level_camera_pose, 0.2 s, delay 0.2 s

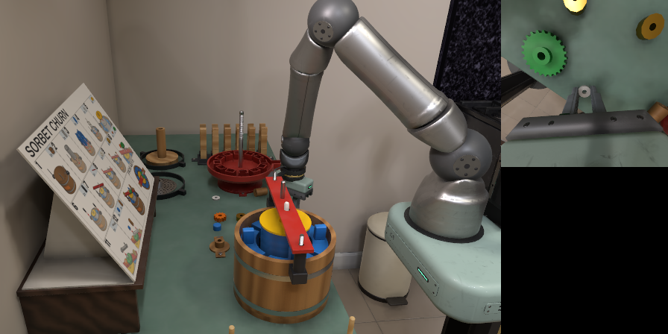R 130 620 1043, 0 100 0, -80 0 60, 21. Base. Camera 632, 1 41 91, 100 -3 0
R533655511500600500420500560021 B500500500

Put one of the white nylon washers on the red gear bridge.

R532640509499600500415500552000
